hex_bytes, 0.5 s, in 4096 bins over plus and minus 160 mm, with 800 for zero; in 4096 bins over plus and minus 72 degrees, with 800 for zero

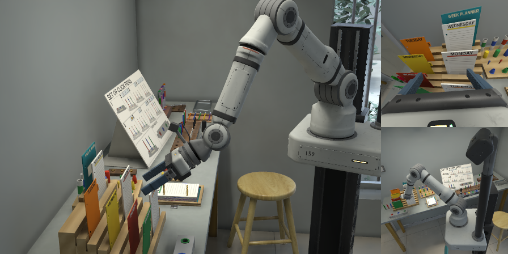R -118 579 1249, -84 54 -12, -6 13 99, 110. Base. Camera 1531, 0 32 95, 100 0 0

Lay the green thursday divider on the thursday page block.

65533D7597159DC79F00A800800800
